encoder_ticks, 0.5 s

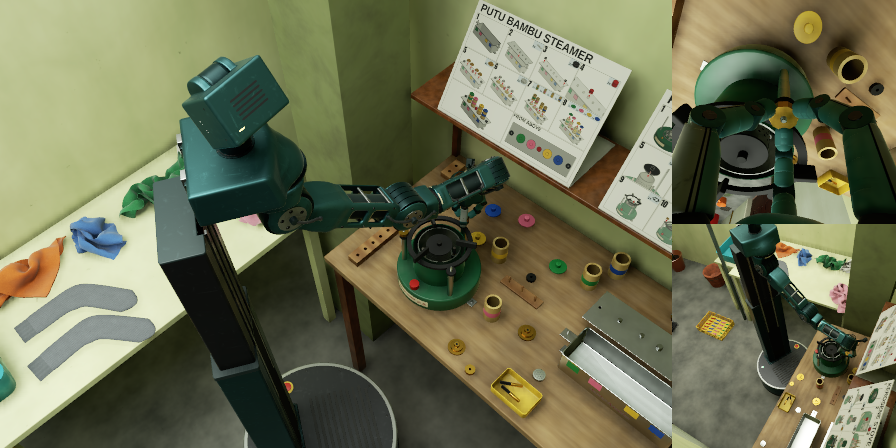R joints -16 47 40 38 -100 74, 552 206 194, 0 0 -100, 57 -82 0, 20, tips 0 -18 151, 16 9 150, -16 9 151. Torso joints 845. Base. Camera 111 -838 1648, 5 61 -79, 97 -22 -11
1864,2583,2507,2483,913,2891,20,0,-18,151,16,9,150,-16,9,151,845,0,0,2048

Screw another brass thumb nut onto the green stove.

1855,2416,2831,2438,1131,3414,35,0,18,122,-27,-15,107,27,-16,107,845,0,0,2048
